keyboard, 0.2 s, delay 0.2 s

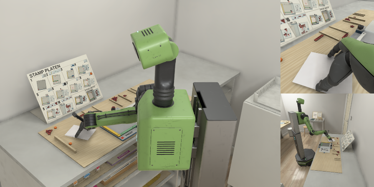R -305 1043 1445, -52 84 17, 32 1 95, 54, tips 15 1 125, 15 95 126, 6 45 63, -10 42 56. Base. Camera 1067, 1 49 87, 100 -2 0

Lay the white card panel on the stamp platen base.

> x15
